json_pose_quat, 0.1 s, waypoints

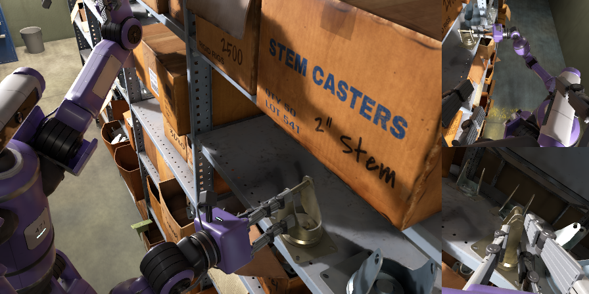R 667 28 96, 57 82 -7, 79 -52 33, 22. L 195 191 379, 51 -60 -61, -52 -78 34, 128. Camera 723 -506 643, -24 76 -60, 95 30 0
{"right": {"position": [0.667, 0.028, 0.096], "rotation": [0.211, -0.582, -0.441, -0.650], "gripper": 0.022}, "left": {"position": [0.195, 0.191, 0.379], "rotation": [0.269, 0.878, -0.188, 0.350], "gripper": 0.128}}

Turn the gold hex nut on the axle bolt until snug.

{"right": {"position": [0.667, 0.028, 0.095], "rotation": [0.209, -0.579, -0.444, -0.651], "gripper": 0.028}, "left": {"position": [0.194, 0.191, 0.379]}}
